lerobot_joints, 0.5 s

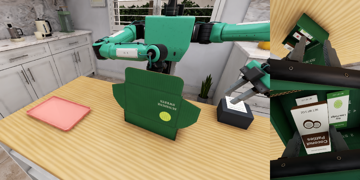R joints 81 12 -79 86 72 -97 78, 626 23 117, 14 -2 -99, 12 99 0, 56. L joints 107 55 -107 83 128 -79 -44, 638 319 210, -6 -49 -87, 91 32 -25, 35. Torso joints 555. Base. Camera 1108 124 471, -79 -29 -53, -35 94 0
{"right_j1.pos": 80.7, "right_j2.pos": 12.4, "right_j3.pos": -78.8, "right_j4.pos": 86.0, "right_j5.pos": 72.2, "right_j6.pos": -96.8, "right_j7.pos": 78.1, "right_grip.pos": 50, "left_j1.pos": 106.9, "left_j2.pos": 55.2, "left_j3.pos": -106.8, "left_j4.pos": 83.2, "left_j5.pos": 128.3, "left_j6.pos": -78.9, "left_j7.pos": -44.2, "left_grip.pos": 32, "t1.pos": 555.2, "forward.pos": 0.0, "left.pos": 0.0, "turn_left.pos": 0.0}

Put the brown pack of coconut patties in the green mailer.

{"right_j1.pos": 80.9, "right_j2.pos": 8.6, "right_j3.pos": -79.3, "right_j4.pos": 81.5, "right_j5.pos": 71.4, "right_j6.pos": -95.7, "right_j7.pos": 77.5, "right_grip.pos": 48, "left_j1.pos": 107.0, "left_j2.pos": 55.2, "left_j3.pos": -106.8, "left_j4.pos": 83.2, "left_j5.pos": 128.4, "left_j6.pos": -79.0, "left_j7.pos": -44.2, "left_grip.pos": 32, "t1.pos": 554.8, "forward.pos": 0.0, "left.pos": 0.0, "turn_left.pos": 0.0}
